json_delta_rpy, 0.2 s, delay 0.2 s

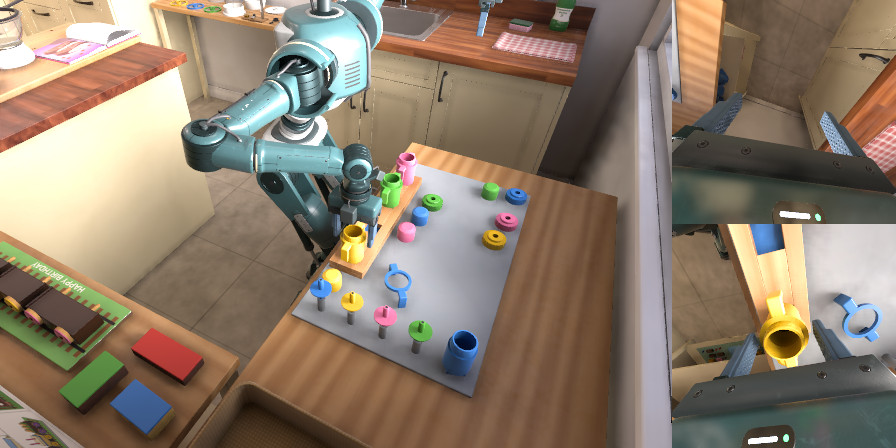R 255 -436 101, 0 0 -100, 99 -13 0, 76. L 430 416 341, 0 0 -100, 0 100 0, 110. Base. Camera 441 -1120 791, -23 70 -68, 95 32 0

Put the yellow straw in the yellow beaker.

{"right": {"position": {"x": 2.1, "y": -6.3, "z": 17.3}, "grip": 0.33}}
